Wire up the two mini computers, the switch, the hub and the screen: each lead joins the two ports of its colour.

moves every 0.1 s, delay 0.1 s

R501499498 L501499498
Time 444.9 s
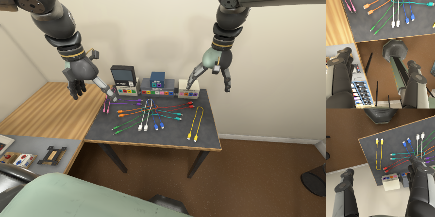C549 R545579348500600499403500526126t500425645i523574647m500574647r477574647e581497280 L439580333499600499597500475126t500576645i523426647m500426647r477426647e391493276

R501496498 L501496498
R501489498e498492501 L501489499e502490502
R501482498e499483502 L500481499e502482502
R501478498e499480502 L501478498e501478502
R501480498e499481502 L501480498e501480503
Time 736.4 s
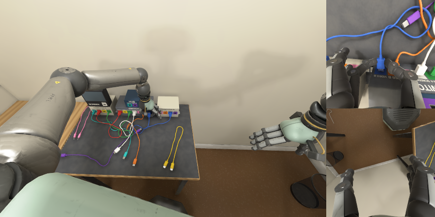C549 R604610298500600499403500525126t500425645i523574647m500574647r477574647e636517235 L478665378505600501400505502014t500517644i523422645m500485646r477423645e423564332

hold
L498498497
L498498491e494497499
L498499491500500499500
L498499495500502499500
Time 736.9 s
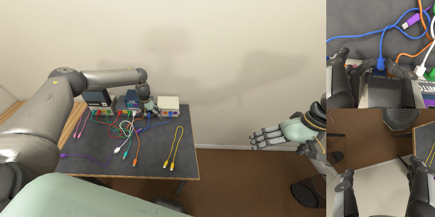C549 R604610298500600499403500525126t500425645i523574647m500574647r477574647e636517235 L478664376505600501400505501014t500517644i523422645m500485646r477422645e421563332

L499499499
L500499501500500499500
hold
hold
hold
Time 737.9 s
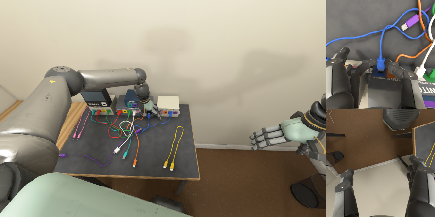C549 R604609298500600499403500525126t500425645i523574647m500574647r477574647e636517234 L478664376507600501400507503014t500517644i523422645m500485646r477422645e420563331

hold
hold
hold
hold
hold
hold
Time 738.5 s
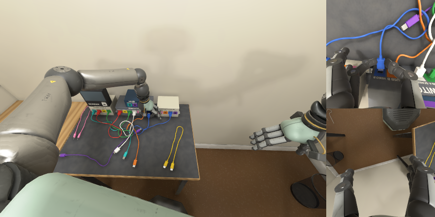C549 R604609298500600499403500525126t500425645i523574647m500574647r477574647e636517234 L478664376507600501400507503014t500517644i523422645m500485646r477422645e420563331

hold
L499499500500503500500t500480491m500531483
L499499501500505499500t500481492m500530484
L500500503
L499500504t500482492m500529485
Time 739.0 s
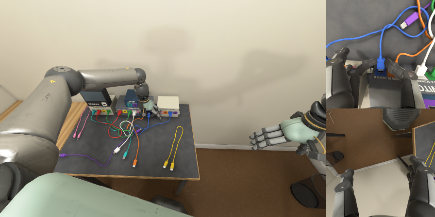C549 R604609298500600499403500525126t500425645i523574647m500574647r477574647e636517234 L477664377508600501401508507014t500517644i523422645m500485646r477422645e420563331

L499499504m500528485
L499499504t500482492
Lm500528486
L499499501
Lm500527486
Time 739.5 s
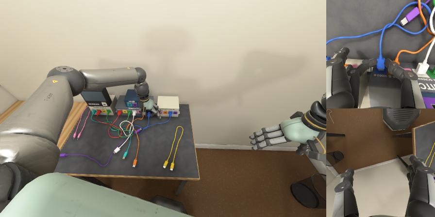C549 R604609298500600499403500525126t500425645i523574647m500574647r477574647e636517235 L478664379508600501401508507014t500517644i523422645m500485646r477422645e422563332

hold
hold
hold
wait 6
L499499507501501501500
L499499512501502501500t500474487i500499500m500539475r500498499
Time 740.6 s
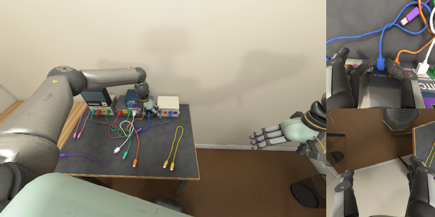C549 R604609298500600499403500525126t500425645i523574647m500574647r477574647e636517235 L478664379508600501401508507014t500517644i523422645m500485646r477422645e422563332

L499498514t500466479m500548462
L500499513t500465478r500499500
L500499508i500501500r500500501
L500499502m500549462
L500499501
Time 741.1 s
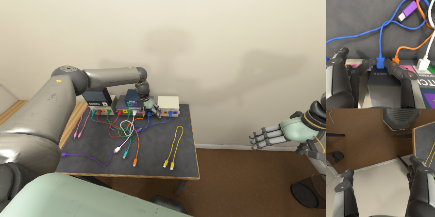C549 R604609299500600500403500525126t500425645i523574647m500574647r477574647e636517236 L478664381507600501401507512013t500516643i523421645m500485646r477420644e424563334

hold
Lr500501500
hold
hold
Lr500503501
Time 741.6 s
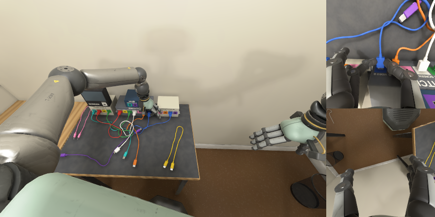C549 R604609298500600499403500525126t500425645i523574647m500574647r477574647e636517235 L477664380507600501401507511013t500516643i523422645m500485646r477420644e423563333

hold
hold
hold
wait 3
L501498508500496500500
L501498513500494499500
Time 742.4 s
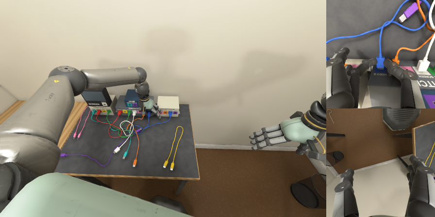C549 R604609298500600499403500525126t500425645i523574647m500574647r477574647e636517235 L478664380507600501401507511013t500515643i523422645m500485646r477421645e423563332

L501498516500494499500
L500498518
L500498512
L500498506
L500498505
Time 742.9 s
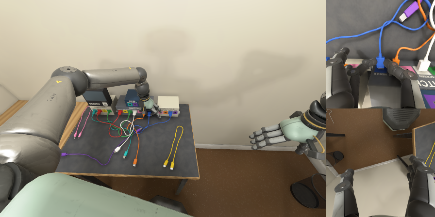C549 R605609299500600500403500525126t500425645i523574647m500574647r477574647e636517237 L478665381507600501401507511013t500515643i523422645m500485646r477422645e424564334

hold
hold
hold
L501498507
hold
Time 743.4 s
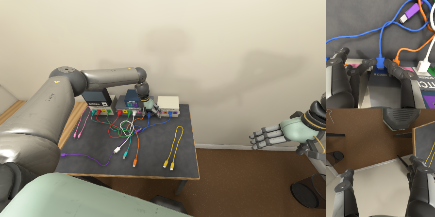C549 R604609299500600499403500525126t500425645i523574647m500574647r477574647e636517236 L478665380507600501401507509013t500515643i523422645m500485646r477422645e423564333

hold
L500498507
hold
hold
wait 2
L499498513
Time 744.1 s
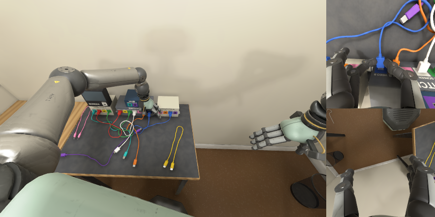C549 R604609299500600499403500525126t500425645i523574647m500574647r477574647e636517236 L478664380508600501401507509013t500515643i523422645m500485646r477422645e423564333

L499497518
L499497521500495499500
L499497522
L500497514
L500497506
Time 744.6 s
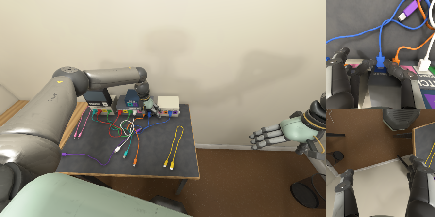C548 R605609299500600500403500525126t500425645i523574647m500574647r477574647e636517238 L478665383508600500401508513013t500515643i523422645m500485646r477421644e425564335

L500498505
hold
L500497506
hold
hold
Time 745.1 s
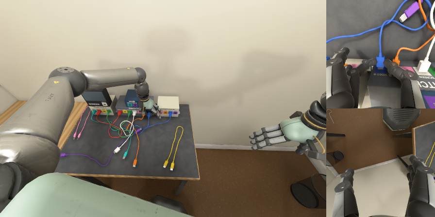C549 R604609299500600499403500525126t500425645i523574647m500574647r477574647e636517236 L478665380508600501401508510013t500515643i523422645m500485646r477421644e423564333

L500497504499492499500
L500498501498491498500
L499498502498492498500
hold
hold
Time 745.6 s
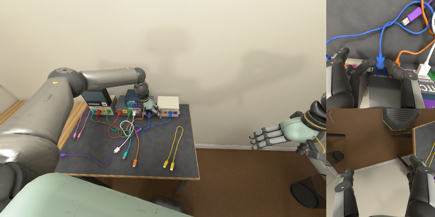C549 R604609298500600499403500525126t500425645i523574647m500574647r477574647e636517235 L478665379509600500401509505013t500515643i523422645m500485646r477422645e421564332

hold
hold
hold
L500491491e494494499
L502485479500499499500e486491497
L504488470499514500500e490493498
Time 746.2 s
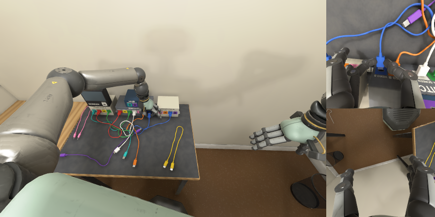C549 R604609298500600499403500525126t500425645i523574647m500574647r477574647e636517235 L478663377509600500401509504013t500515643i523422645m500485646r477423645e420563331

L506492469499530500500e497493500
L507495473499537500500e503493502
L508498477500538500500e507491503
L508500478500538501500e509493502
L508500480499538501500e513495504
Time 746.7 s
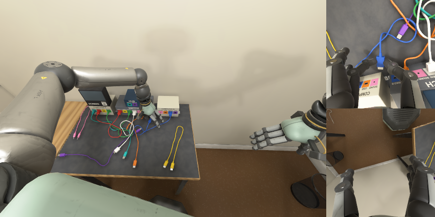C549 R604609298500600499403500525126t500425645i523574647m500574647r477574647e636517235 L482659363508600495416510553013t500515643i523422645m500485646r477423645e417558331

L508501480499539500500e513496505
L508500481500539500500e513494504
L509501482500539500500e516494505
L510502482500539500500e518494505
L511503481500538501500
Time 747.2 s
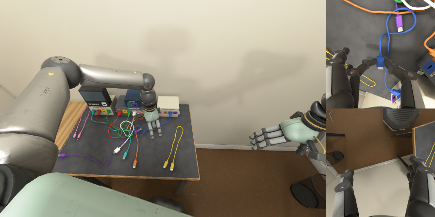C549 R604609298500600499403500525126t500425645i523574647m500574647r477574647e636517235 L486660352503600491474510596013t500515643i523422645m500485646r477423645e423555333

L512504480500539501500
L512510479500539500500
L512514480500536500500
L509521482500522500500
L507526486500508500500
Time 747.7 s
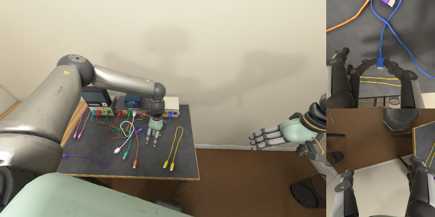C549 R604611298500600499403500525126t500425645i523574647m500574647r477574647e636517235 L493666342495600491544510589013t500515643i523422645m500485646r477423645e434555335

L503520492
L500509498
hold
hold
hold
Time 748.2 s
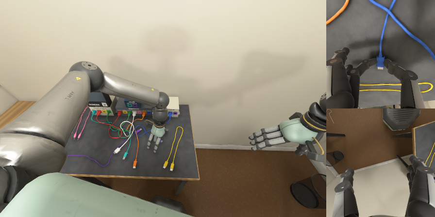C549 R604610298500600499403500525126t500425645i523574647m500574647r477574647e636517235 L495674338495600492551510586013t500515643i523422645m500485646r477423645e438561335

Lt500481492m500530485
L499498500t500500499m500501500
Lt500501500m500501500
L499498499m500500499
L499498499t500500499
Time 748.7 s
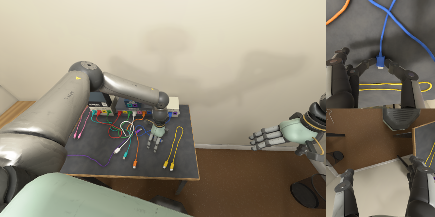C549 R604610298500600499403500525126t500425645i523574647m500574647r477574647e636517235 L495674338495600492550510586017t500517644i523422645m500483647r477423645e438560335

L498497499500501499500t500501500i500498499m500500499r500498499
L497496499500504495500t500503500m500498500
L495495500500508491500t500503500
L493493501500510489500m500498500
L493492501500509489500i500491496m500498500r500491495
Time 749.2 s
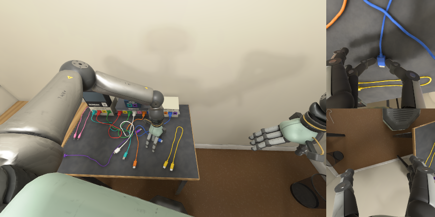C549 R604611298500600499403500525126t500425645i523574647m500574647r477574647e636517235 L494672338503600492558505581022t500520644i523421644m500481646r477421644e432559334

L496494500500506493500t500501501i500488493r500484491
Lt500502501i500486492r500484490
Li500487491m500499500r500486491
Li500490493r500491493
Li500492494r500494495
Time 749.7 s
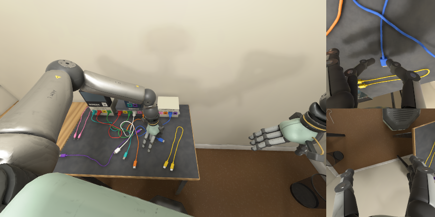C549 R604610298500600499403500525126t500425645i523574647m500574647r477574647e636517235 L493670339511599491564500577026t500522644i523404634m500479646r477402633e424558333

Lr500498498
L498500499r500496496
L498500499r500496496
Li500499499
hold
hold
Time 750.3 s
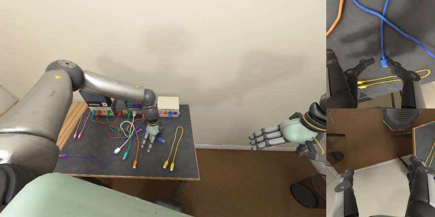C549 R604610298500600499403500525126t500425645i523574647m500574647r477574647e636517235 L493671339511599491564500577026t500522644i523398630m500479646r477402633e424558333

L505499501501499501500
L511500502502499502500r500496496
L509503501
L502506499
L499507499
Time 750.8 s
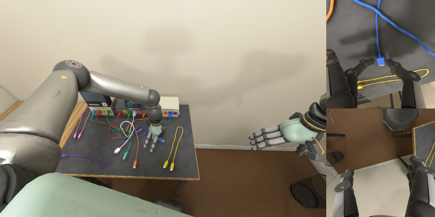C549 R604611298500600499403500525126t500425645i523574647m500574647r477574647e636517235 L496672339509599493563500578026t500522644i523399630m500479646r477402633e428559334

L498507499r500496496
L499504499
L499501499
Lr500493494
hold
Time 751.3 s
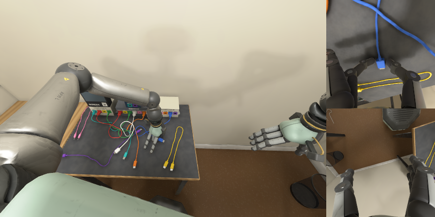C549 R604610298500600499403500525126t500425645i523574647m500574647r477574647e636517235 L496674339509599493563500578026t500522644i523399630m500479646r477402633e428561334

Lr500496496
hold
L499501500t500498500m500503500
L499504500t500496500m500504500
L498505500
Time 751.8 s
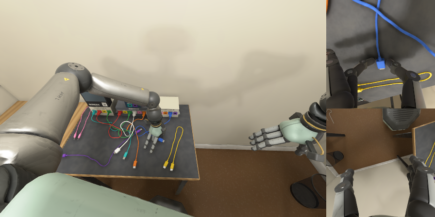C549 R604610298500600499403500525126t500425645i523574647m500574647r477574647e636517235 L496674340509599493563500578026t500522644i523399630m500479646r477401632e428561334

hold
L497506500t500496500m500504500
hold
L496504500t500496500
L496502500t500496500m500504500
L496493499500498500500t500496500m500504500
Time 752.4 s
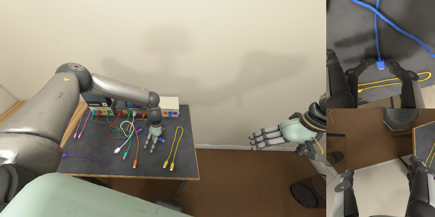C549 R604611298500600499403500525126t500425645i523574647m500574647r477574647e636517236 L496674340509599493563499577020t500519645i523399630m500481646r477402633e428561334

L497479498500496500500t500495498i500500499m500509497r500497497
L499467499500487499500t500489495i500503502m500519492r500499500
L498461499499471499500t500483492i500506505m500527486r500503502e483484497
L495468503499460498500i500506505m500526487r500505504e480488495
L490483511500457497500t500483493i500505503m500526488r500506505
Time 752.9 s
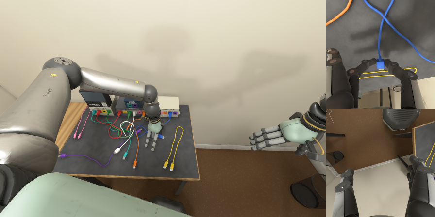C549 R604610298500600499403500525126t500425645i523574647m500574647r477574647e636517235 L495662340511599495543499590015t500516644i523404635m500484646r477403634e422555332

L485496517500456497500i500504502r500507505
L483504518500457498500i500503502
L482505520501457498500i500507504
L482502521502457498500r500504502e488506495
L483499521502457498500e493502497
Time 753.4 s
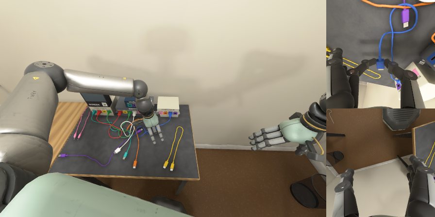C549 R604610298500600499403500525126t500425645i523574647m500574647r477574647e636517235 L488659349515599507463499593014t500516644i523411640m500484646r477411640e411558328

L483498522502456498500i500504502r500504502e499502499
L484500525502457499500i500504502r500505503
L486504530503458500500
L490510531502465500500
L494516528502478500500i500503501
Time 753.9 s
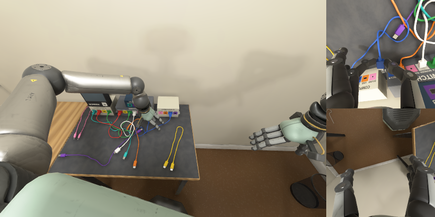C549 R604610298500600499403500525126t500425645i523574647m500574647r477574647e636517235 L479659364505598520407497536014t500516644i523419644m500484646r477417643e411560328

L497514522501489500500
L499506515
L500500508
hold
hold
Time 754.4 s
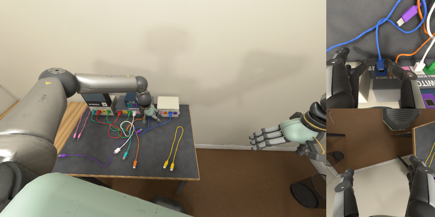C549 R604610298500600499403500525126t500425645i523574647m500574647r477574647e636517234 L478665375501598521401497515014t500516644i523422645m500484646r477419644e416564330

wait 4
L500499499
hold
hold
hold
L498500502500498498500
L497500505499497496500
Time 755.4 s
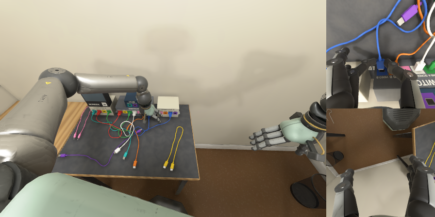C549 R604610298500600499403500525126t500425645i523574647m500574647r477574647e636517235 L478665375501598522401497515014t500516644i523422645m500484646r477419644e416564330

L497500506
L499499505
L501499504500500499500
L500499504
Lt500485494i500501500m500524489
